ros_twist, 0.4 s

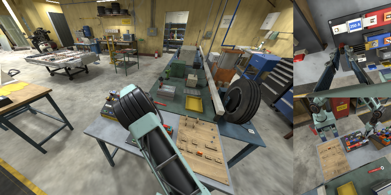R 443 434 86, 0 -1 -100, 4 -100 1, 17. Base. Camera 1 168 692, 75 30 -59, 37 -93 0

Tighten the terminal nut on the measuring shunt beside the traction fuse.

twist: {linear: {x: -0.005, y: 0.010, z: 0.017}, angular: {x: 0.01, y: 0.01, z: 1.99}}
gripper: {position: 0.023}
cmd_vel: {linear: {x: 0.000, y: 0.000}, angular: {z: 0.000}}
